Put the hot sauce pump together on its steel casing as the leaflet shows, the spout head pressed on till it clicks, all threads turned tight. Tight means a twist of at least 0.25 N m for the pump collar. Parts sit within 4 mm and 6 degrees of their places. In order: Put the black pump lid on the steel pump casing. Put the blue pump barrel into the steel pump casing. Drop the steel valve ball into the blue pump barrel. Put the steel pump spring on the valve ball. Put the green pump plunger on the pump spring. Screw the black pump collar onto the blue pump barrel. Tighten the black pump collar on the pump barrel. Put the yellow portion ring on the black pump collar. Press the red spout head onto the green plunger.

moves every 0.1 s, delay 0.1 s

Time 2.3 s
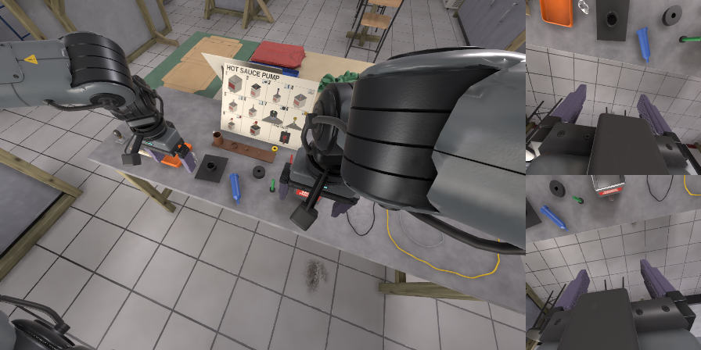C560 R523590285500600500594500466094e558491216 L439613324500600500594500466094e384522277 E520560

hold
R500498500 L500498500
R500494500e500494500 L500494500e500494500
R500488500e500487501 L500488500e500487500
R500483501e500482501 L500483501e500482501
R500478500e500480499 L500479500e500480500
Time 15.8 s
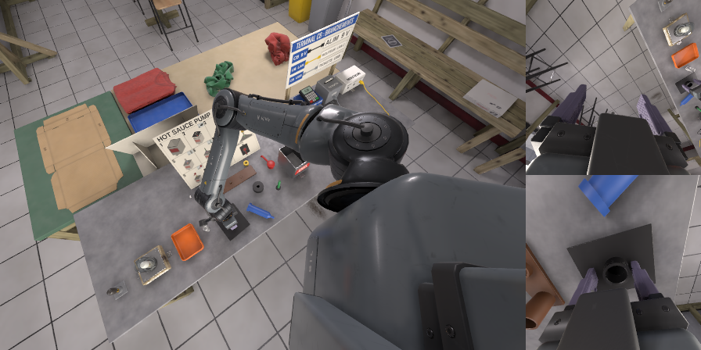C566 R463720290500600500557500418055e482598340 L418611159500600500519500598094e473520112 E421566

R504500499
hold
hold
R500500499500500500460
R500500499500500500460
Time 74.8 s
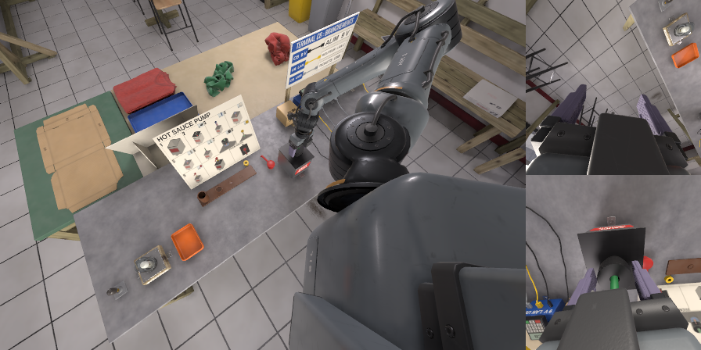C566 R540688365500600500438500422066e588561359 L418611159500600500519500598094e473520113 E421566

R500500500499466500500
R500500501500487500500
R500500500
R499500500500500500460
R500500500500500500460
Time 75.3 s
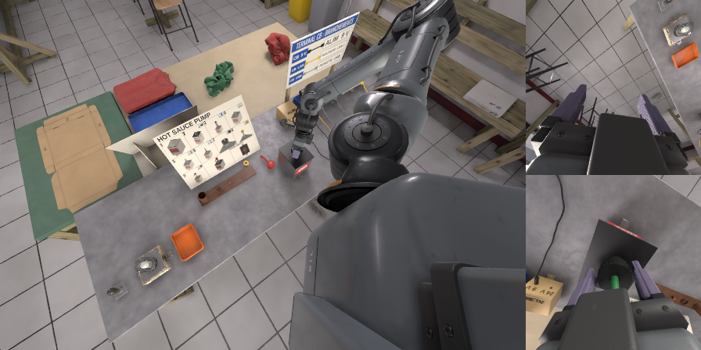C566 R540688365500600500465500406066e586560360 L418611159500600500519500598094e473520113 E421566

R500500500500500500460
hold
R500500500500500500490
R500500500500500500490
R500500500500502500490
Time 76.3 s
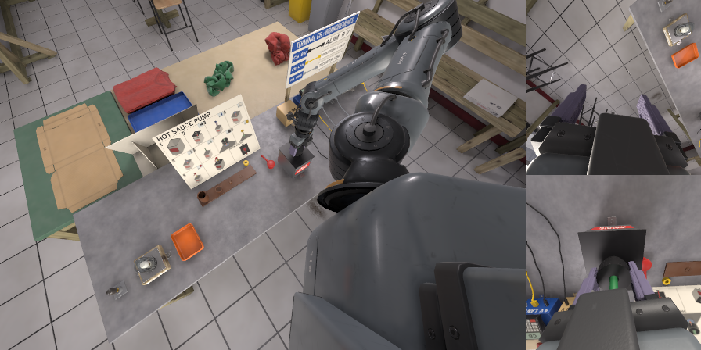C566 R540688365500600500415500448054e589562359 L418611159500600500519500598094e473520113 E421566

R500500501501550500500e509508494
R501500501500550500500
R501500501500550500500e509509495
R501500500500549499500
R501500500500549499500e507510495
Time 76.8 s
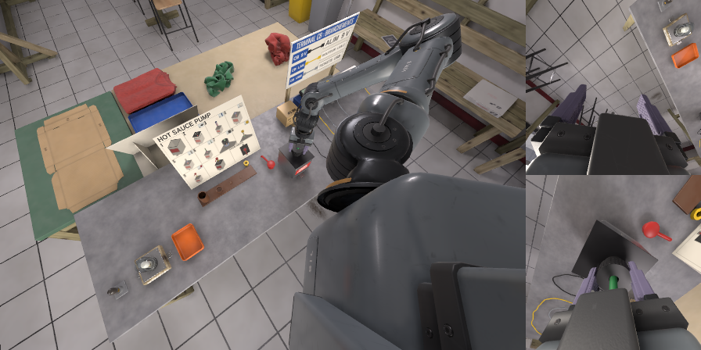C566 R540689365500600500408500540054e593568356 L418611159500600500519500598094e473520113 E421566

R501500501501550500500
R501500501500550500500e509512492
R501500501500550499500
R501500500500550499500e506511494
R501500500500549499500e507513493
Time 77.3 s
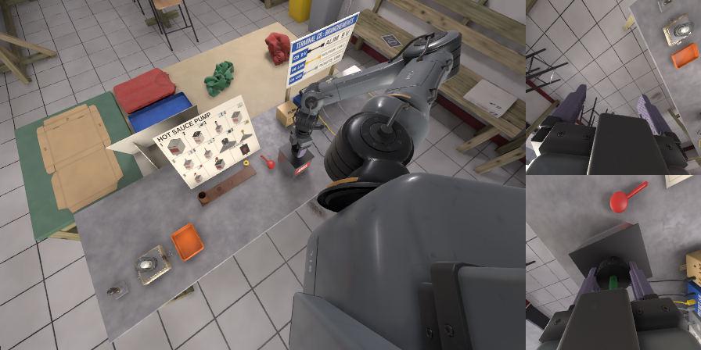C566 R540689365500600500481500598054e598574352 L418611159500600500519500598094e473520113 E421566

R501500500500549499500
R501500501500550500500e506513492
R501500501500550500500
R501500501500550500500e504514492
R500500500500550500500
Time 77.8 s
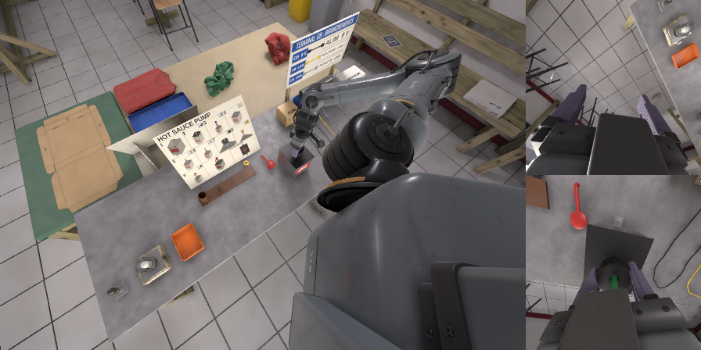C566 R540689365500600500569500572054e601581348 L418611159500600500519500598094e473520113 E421566

R500500500500550500500e503515492
R500500500500549500500
R500500500500550500500e504515491
R500500500500548500500
R500500500500532500500
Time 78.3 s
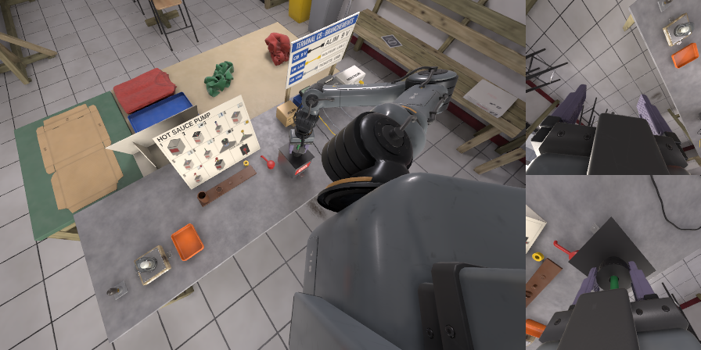C566 R540689365500600500599500486054e603588343 L418611159500600500519500598094e473520113 E421566

R500500500500512500500e500505497
hold
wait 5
R499500500
hold
hold
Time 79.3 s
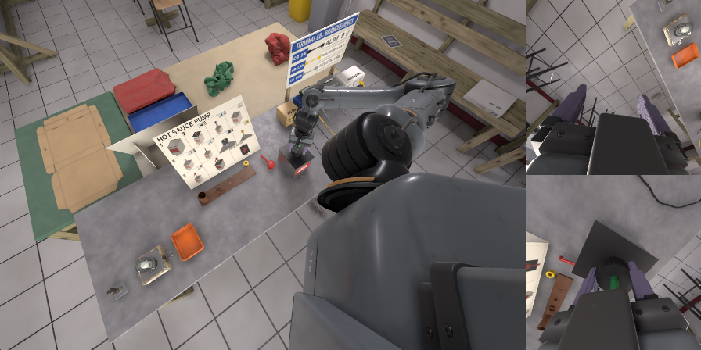C566 R540689365500600500597500475054e603590342 L418611159500600500519500598094e473520112 E421566

hold
R500500500500500500512
hold
hold
hold
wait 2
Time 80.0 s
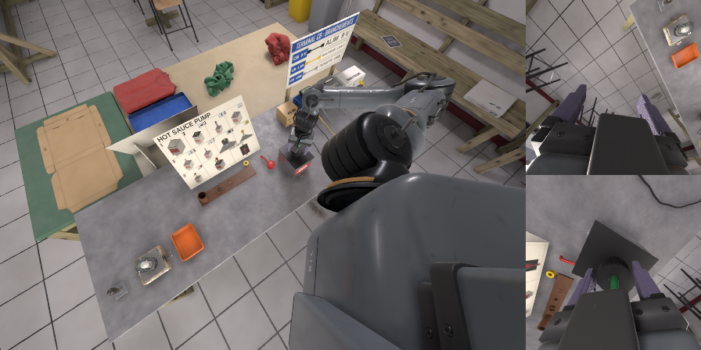C566 R540689365500600500597500475066e603590342 L418611159500600500519500598094e473520112 E421566

R500500500500499500500
R500500500500483500500
R500500500500463500500e497490507
R500500500500453500500
R500500500500452500500e496488508
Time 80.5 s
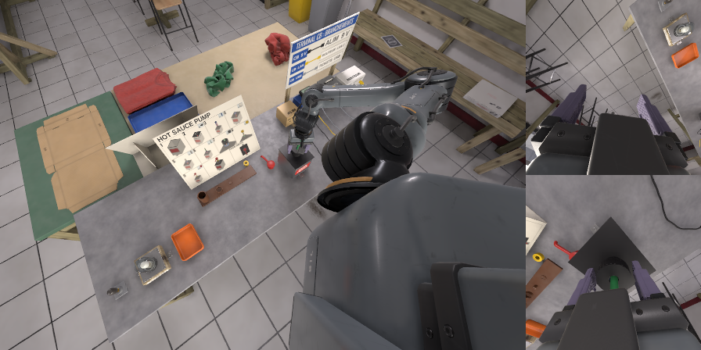C566 R540689365500600500598500522066e602585345 L418611159500600500519500598094e473520113 E421566

R500499500500462500500
R500499500500475500500
R501500500500482500500
R500500500500484500500e498497502
R500500500500484500500
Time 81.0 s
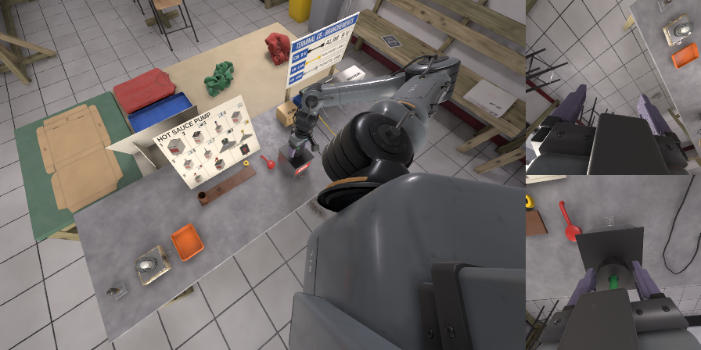C566 R540689365500600500574500567066e601581347 L418611159500600500519500598094e473520113 E421566

R500500500500483500500
R500500500500472500500e497495504
R500500500500459500500
R500500500500452500500e494487508
R500500500500451500500
